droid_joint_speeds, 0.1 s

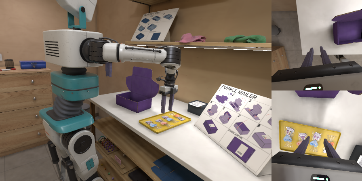R joints 89 51 -108 85 91 -71 -50, 505 -329 61, 0 0 -100, 99 -11 0, 64. L joints 103 50 -100 103 98 -88 52, 460 240 211, 0 0 -100, -1 -100 0, 30. Torso joints 405. Base. Camera -373 -859 459, 71 66 -26, 69 -72 5

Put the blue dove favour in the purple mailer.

[-0.09, -0.03, 0.00, -0.07, -0.03, 0.08, 0.11, 0.50, 0.00, -0.01, 0.00, -0.01, 0.00, 0.00, 0.00, 0.77, -0.001, 0.000, 0.000, 0.00]
